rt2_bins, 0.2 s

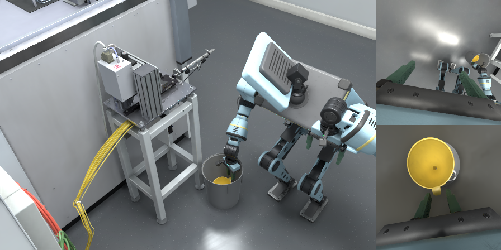R 225 -342 164, 6 3 -100, -27 -96 -4, 36. L 391 232 900, 0 0 -100, 0 -100 0, 110. Camera 1387 599 1986, -49 -54 -68, -69 72 -8

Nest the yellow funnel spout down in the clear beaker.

0 129 127 151 128 128 128 171 128 128 128 128 128 128 0
